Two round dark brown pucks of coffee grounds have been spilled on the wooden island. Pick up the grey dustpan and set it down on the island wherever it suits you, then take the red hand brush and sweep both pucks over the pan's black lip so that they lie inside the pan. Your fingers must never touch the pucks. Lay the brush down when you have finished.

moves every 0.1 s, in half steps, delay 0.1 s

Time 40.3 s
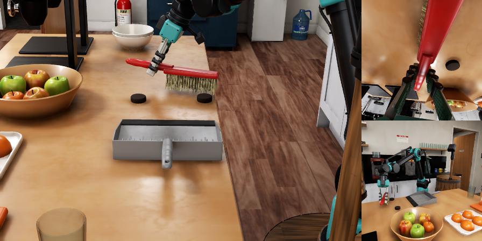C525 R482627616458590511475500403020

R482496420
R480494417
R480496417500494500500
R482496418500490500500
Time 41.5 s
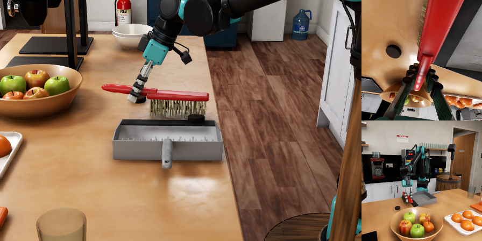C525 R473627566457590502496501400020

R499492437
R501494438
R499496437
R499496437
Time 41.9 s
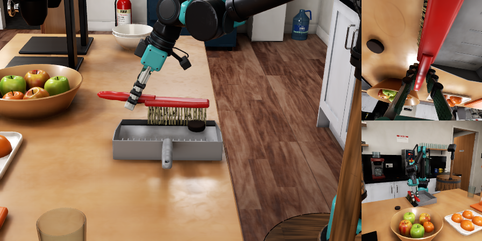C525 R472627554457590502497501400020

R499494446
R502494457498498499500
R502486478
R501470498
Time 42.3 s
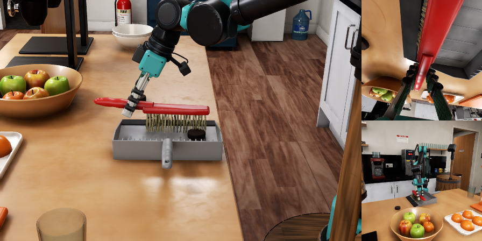C525 R472626544457590501497500400020

R494458521501490498500
R484458539501476498500
R473468550498464499500
R465484556498454499500
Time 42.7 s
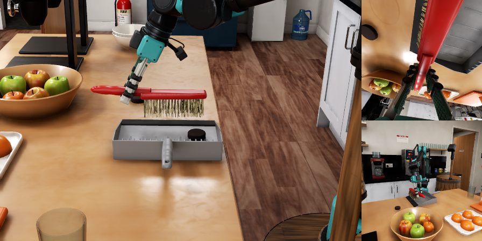C525 R469619549458590496510500400020

R460496557500448500500
R459500557500446500500
R460500557500444500500
R460498559500444500500
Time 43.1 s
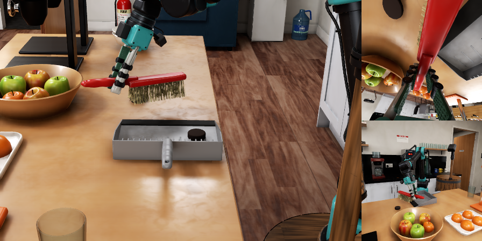C525 R459618564464590476553499415020

R460498559500446500500
R462500558502446501500
R468506551502450501500
R478516539500460500500
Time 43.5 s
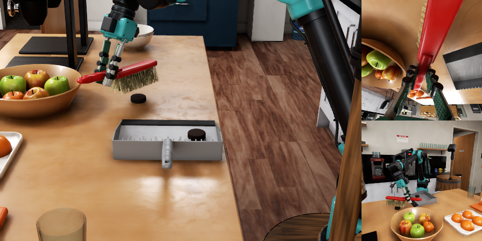C525 R451619575474590465580500440020

R494528521501476498500
R512538503502494499500
R525530486502514501500
R531512478502532501500
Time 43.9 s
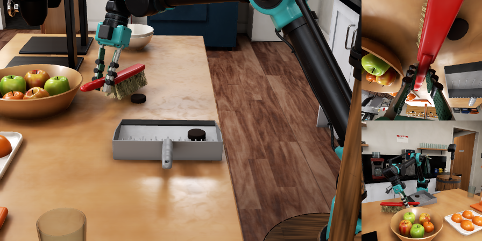C525 R452627578478590461586499449020

R535498473502542499500
R536494469502544499500
R535494466502544499500
R531494465502544499500
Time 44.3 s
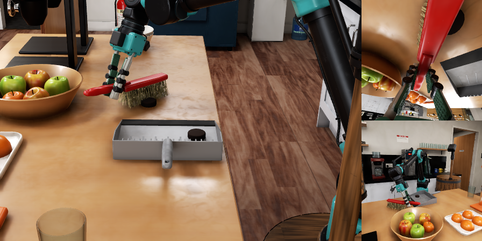C525 R458628573468590470568499426020

R526496468502544499500
R520494468501542498500
R514494473501540498500
R510494480502536499500
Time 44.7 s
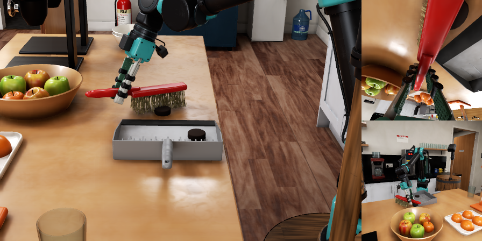C525 R462628566460590482540499408020

R509494484502532499500
R506494485501532498500
R505492474501526498500
R508492457501514498500
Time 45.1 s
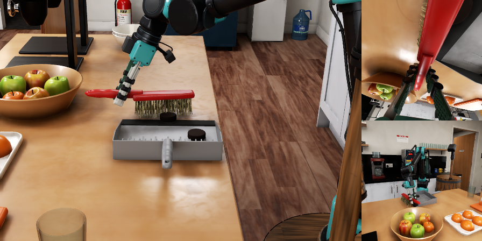C525 R464627562457590494514500401020

R509492442500506500500
R510492438500502500500
R508494436
R508496438
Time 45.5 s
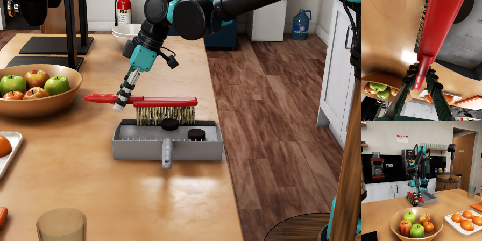C525 R465627551457590496511500401020

R508496444
R507496456
R506496471
hold
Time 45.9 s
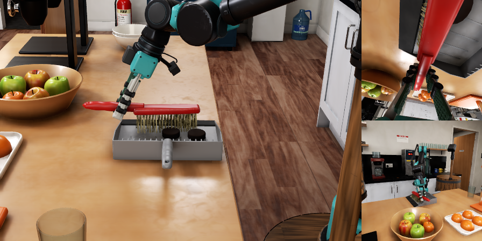C525 R466627539457590496511500401020

hold
hold
hold
R501496498
hold
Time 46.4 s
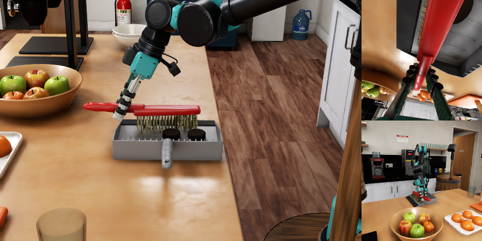C525 R466627539457590495511500401020

hold
hold
R502480507
R503464518
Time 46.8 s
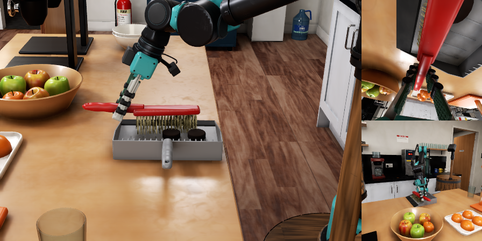C525 R466625540457590495511500401020

R506456537
R506458558501498498500
R510474580500494500500
R512490593500492500500
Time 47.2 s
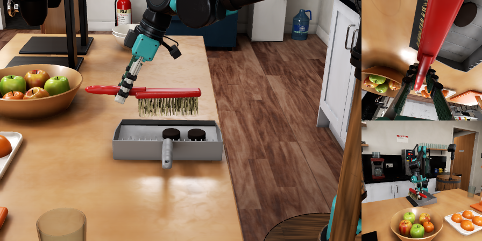C525 R467618552457590494513500401020

R514498596501492498500
R512500593502492499500
R512508581502494499500
R511516564501496498500
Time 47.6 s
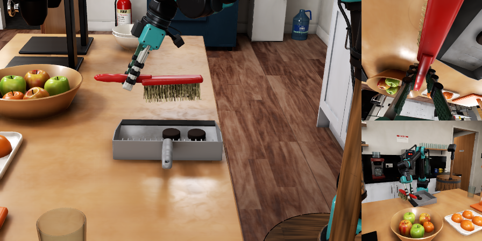C525 R470619572458590491520500402020

R508526538
R505534518
R503532505502500499500
R502524499
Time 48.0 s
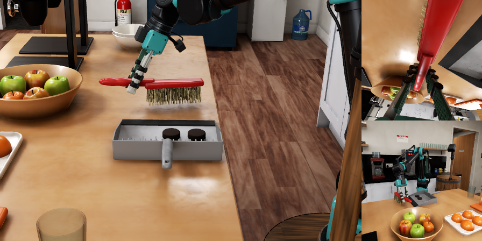C525 R470626578458590491521500402020

R502512499
hold
hold
hold
R501496496500500500534
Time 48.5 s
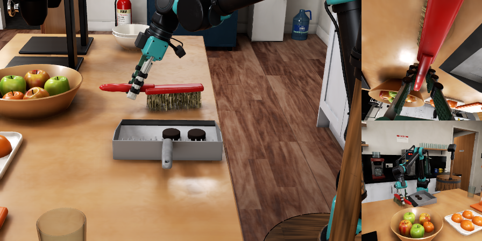C525 R470629578458590491521500402020

hold
R502496499
hold
hold
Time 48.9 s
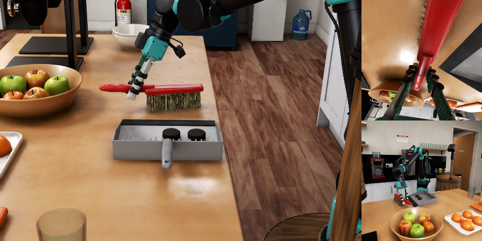C525 R470629578458590491521500402032

hold
hold
hold
R506488500
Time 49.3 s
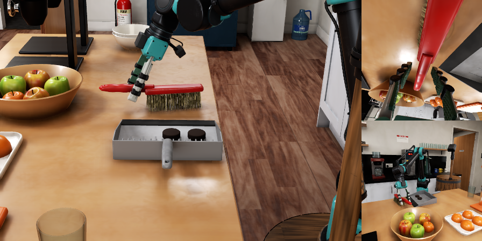C525 R470629578458590491521500402054

R512474501
R520454502500500500530
R526436503
R530422505
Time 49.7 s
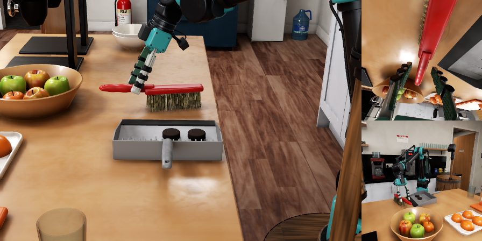C525 R473622578458590491521500402054

R530414505
R528412504
R524416503
R520428502
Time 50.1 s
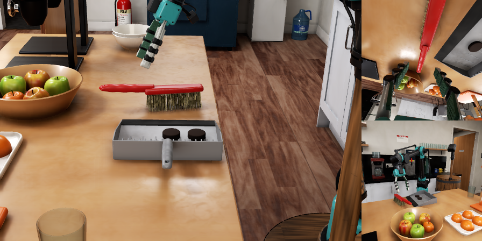C525 R480602580458590491521500402083

R516446501
R512466501
R506484500
hold
